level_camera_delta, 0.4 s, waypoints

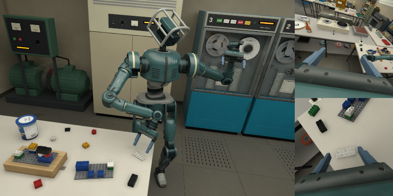R 19 757 881, -40 77 -50, -78 0 62, 84. L 538 305 1127, -26 43 -86, -96 -3 28, 110. Base. Camera 818, 3 44 90, 100 -7 0

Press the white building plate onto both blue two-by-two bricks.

R504503502500501500500 L500500500 B500500500
